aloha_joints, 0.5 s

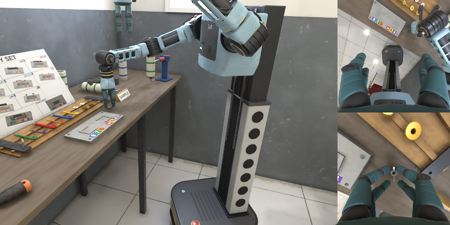R joints 61 29 -69 76 -116 89 -57, 540 -165 832, 0 0 -100, 16 -99 0, 12, tips 19 -15 131, 19 13 132, -19 16 131, -19 -16 131. L joints 130 5 -103 68 -50 97 -29, 454 -21 1194, 0 0 -100, 0 -100 0, 112, tips 19 66 131, 19 -66 131, -19 -66 131, -19 66 131. Torso joints 700. Base. Camera 478 933 1260, -20 -89 -40, -98 20 3
[2.262, 0.079, -1.798, 1.179, -0.878, 1.698, -0.507, 1.00, 0.019, 0.066, 0.131, 0.019, -0.066, 0.131, -0.019, -0.066, 0.131, -0.019, 0.066, 0.131, 1.060, 0.514, -1.210, 1.322, -2.023, 1.545, -0.998, 0.11, 0.019, -0.015, 0.131, 0.019, 0.013, 0.132, -0.019, 0.016, 0.131, -0.019, -0.016, 0.131, 0.700, 0.000, 0.000, 0.000]

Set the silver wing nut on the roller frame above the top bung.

[2.261, 0.079, -1.798, 1.179, -0.878, 1.699, -0.507, 1.00, 0.019, 0.066, 0.131, 0.019, -0.066, 0.131, -0.019, -0.066, 0.131, -0.019, 0.066, 0.131, 1.043, 0.509, -1.220, 1.304, -2.035, 1.515, -1.005, 0.00, 0.019, -0.007, 0.131, 0.019, 0.006, 0.131, -0.019, 0.007, 0.131, -0.019, -0.006, 0.131, 0.700, 0.000, 0.000, 0.000]
